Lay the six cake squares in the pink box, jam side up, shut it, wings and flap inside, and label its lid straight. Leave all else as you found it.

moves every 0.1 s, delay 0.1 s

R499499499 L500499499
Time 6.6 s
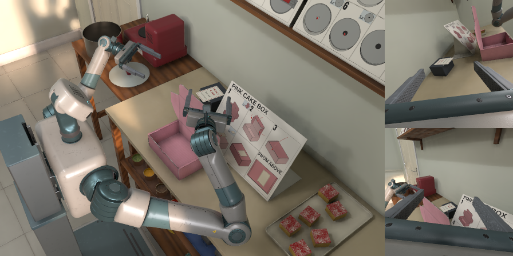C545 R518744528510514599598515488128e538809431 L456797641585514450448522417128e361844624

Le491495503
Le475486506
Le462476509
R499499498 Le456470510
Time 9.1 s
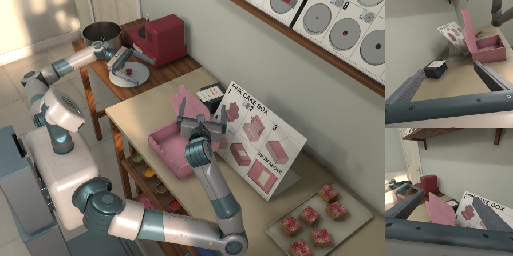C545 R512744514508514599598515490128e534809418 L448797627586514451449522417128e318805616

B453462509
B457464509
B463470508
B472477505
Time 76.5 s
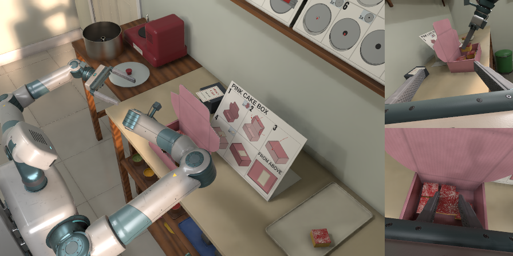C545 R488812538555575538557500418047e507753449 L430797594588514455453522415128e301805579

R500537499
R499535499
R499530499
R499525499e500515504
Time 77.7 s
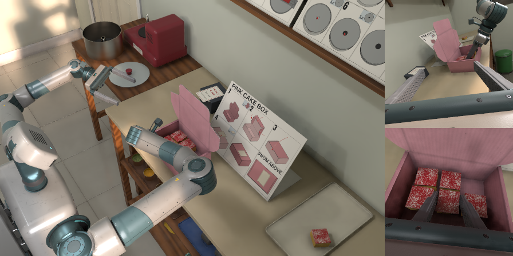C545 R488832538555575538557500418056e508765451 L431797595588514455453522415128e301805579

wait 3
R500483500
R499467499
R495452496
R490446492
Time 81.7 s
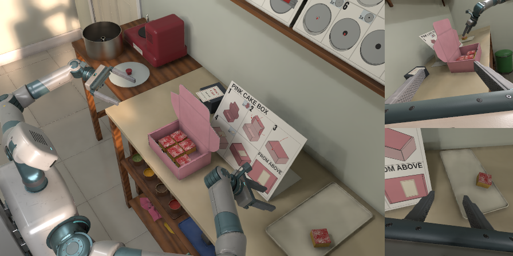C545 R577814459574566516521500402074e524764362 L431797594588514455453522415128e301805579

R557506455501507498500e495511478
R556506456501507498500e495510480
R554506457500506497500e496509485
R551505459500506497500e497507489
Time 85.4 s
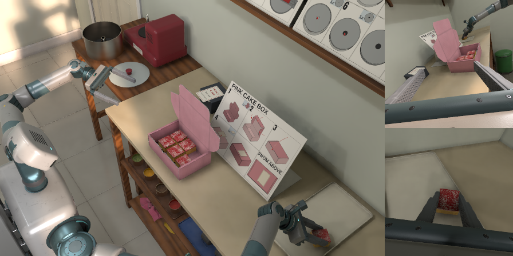C545 R619831435578562505507500400047e524775359 L431797594588514455453522415128e301805579

R495468502500498500500
R481458511500496500500
R465460520500495500500
R450468529500493500500
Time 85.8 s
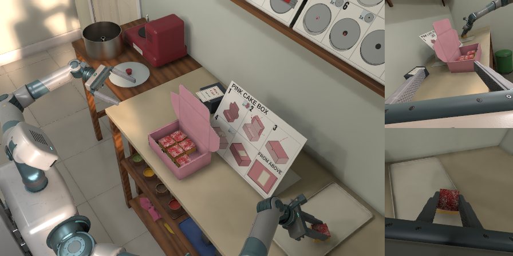C545 R616823437578562508509500400047e523771358 L431797594588514455453522415128e301805579

R442475534500492500500e499487501
R438482537500492500500e500488504
R436486539500492500500e502489511
R435489540500492500500e503491513
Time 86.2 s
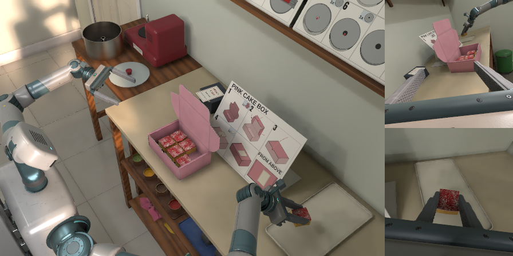C545 R598814448577562514518500402047e522767357 L431797594588514455453522415128e301805579

R435491540500492500500e504490518
R435492540500492501500
R435493540500492501500
R435493541500493501500
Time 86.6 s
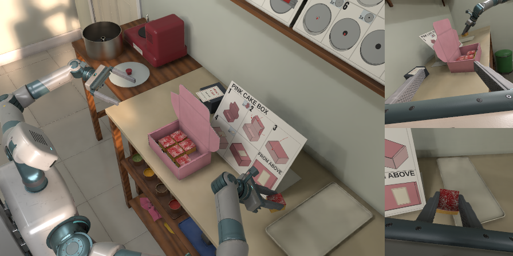C545 R578811461576562521527500404047e523764361 L431797594588514455453522415128e301805579

R435494542500493500500e507491539
R436494542500493500500e506488544
R436494543500492500500e505488546
R437495543500492500500e503488551
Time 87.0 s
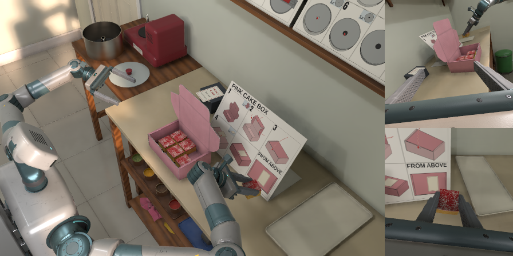C545 R554809477573562528535500406047e526760376 L431797594588514455453522415128e301805579

R438495544500492501500e501491556
R439496546500493501500e499490560
R440496547500493501500e496490563
R442497550500492500500e493492566
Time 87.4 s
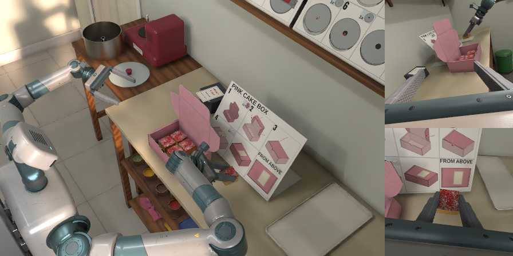C545 R537808490571562533542500409047e526757389 L431797595588514455453522415128e301805579

R444498552500492500500e490494567
R448499555500492500500e487496567
R451500557500493500500e484498567
R456501559500493500500e481500565
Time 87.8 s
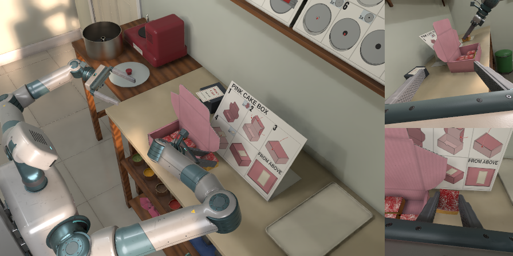C545 R519808508568562539550500413047e524755411 L431797595588514455453522415128e301805579

R460502558500493500500e480503560
R468502550501494500500e482503548
R475502540501495500500
R484500524
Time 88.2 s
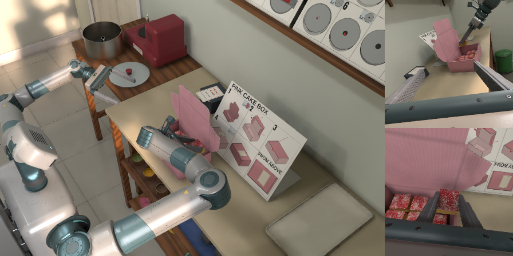C545 R507809526565563543555500417047e518755431 L431797595588514455453522415128e301805579

R492500512
hold
R499499500
hold
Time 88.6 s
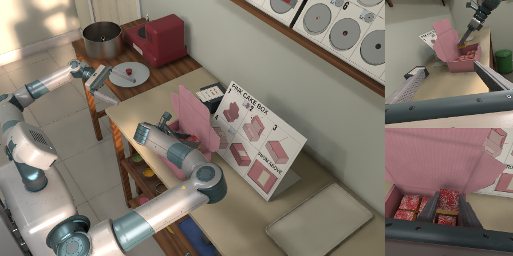C545 R504809531564562545557500418047e515755436 L431797594588514455453522415128e301805579

hold
hold
hold
R500498498
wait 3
R507511500
R513524503500499500500
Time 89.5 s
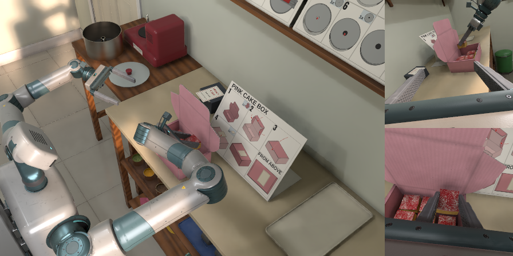C545 R504809531564562545557500418047e515755436 L431797595588514455453522415128e301805579

R516534504
R513537503
R507535501500500500500e502523504
R503533500e502521503
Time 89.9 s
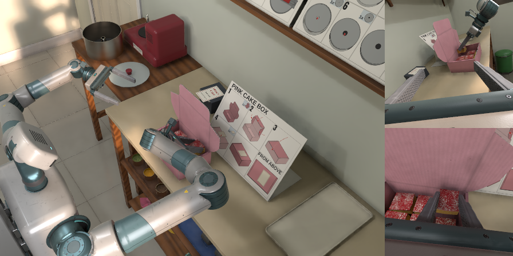C545 R509820532564562545558500418047e517762436 L431797595588514455453522415128e301805579

R500531499e500518505
R500527499e501519503
R500519498e500514503
R499510498500500500509
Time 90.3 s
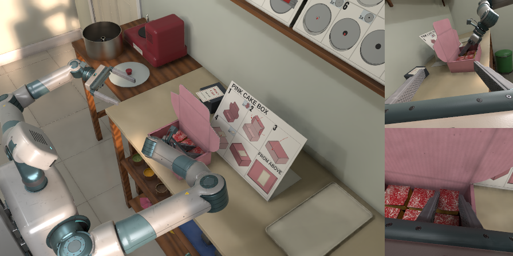C545 R509830533564563545558500418047e517768437 L431797595588514455453522415128e301805579

hold
R499500499
hold
hold
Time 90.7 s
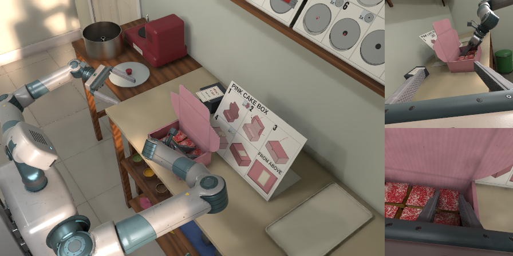C545 R509831533564562545558500418056e517770437 L431797594588514455453522415128e301805579

hold
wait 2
R500484499
R499468498
R495452496501500500500
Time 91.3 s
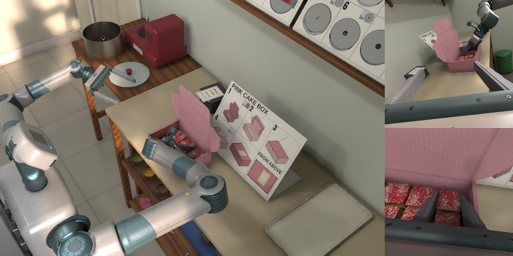C545 R509830533564563545557500418056e517769437 L431797595588514455453522415128e301805579

R490445492e496465496
R484445488e495463496
R481448485e494464496
R481456485
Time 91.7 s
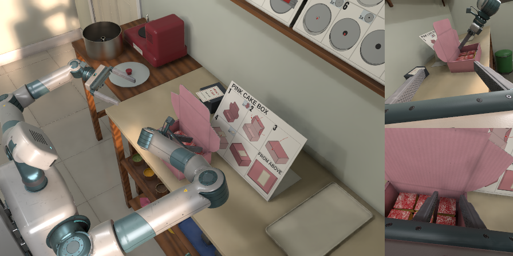C545 R506813530564562545558500418056e517759435 L431797594588514455453522415128e301805579

R485466487
R490478491
hold
hold
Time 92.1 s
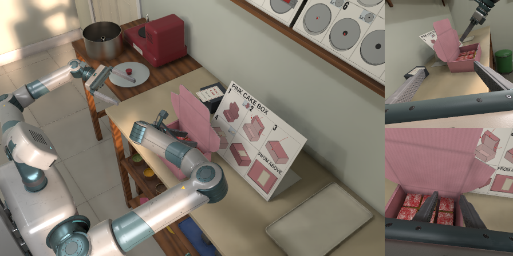C545 R501802527564562545558500418056e515750434 L431797594588514455453522415128e301805579

hold
hold
hold
hold
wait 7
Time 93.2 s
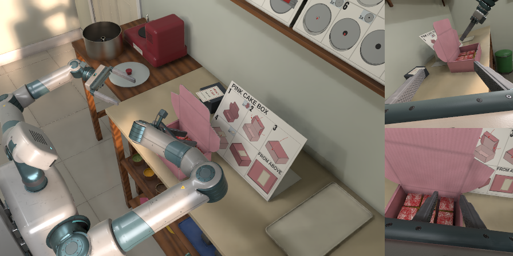C545 R501802527564562545557500418056e515750434 L431797595588514455453522415128e301805579

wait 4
R505495494499494501497 L502499504506498499500e505507501
R510490488498487503500 L505500510513497498494e508512501
R515484481497481504500 L507500516519495497500
R517482478496477505496 L509500519523494496497
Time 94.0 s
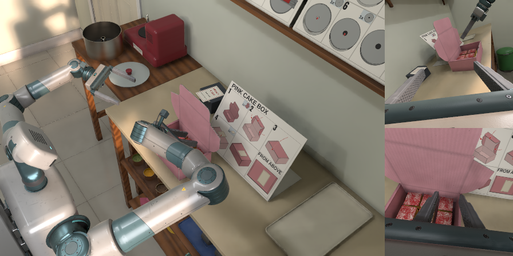C545 R502801526561563548562500421053e517750430 L431798596589516457454527415121e302806579

R518481477496476504500 L509500522524493496500
R518481477495475504500 L509499524525493496497
R518481476495475504500e510501435 L509499524525493496500
R518480476495475504495 L508498524525493496497
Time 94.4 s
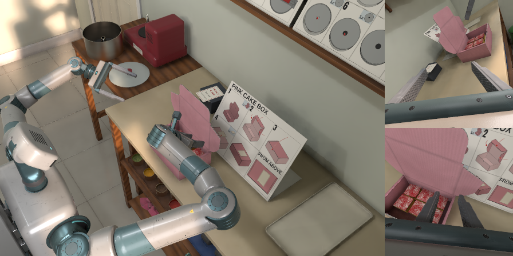C545 R508796519544569558580500440049e523750408 L434798603592522468461550422115e304807580

R518480475495475503500 L508496524525493496500
R518480475495475503500 L507495525525493496497
R518481474495475502500 L507494526525493496500
R518481474494475502495 L507493526525494496496
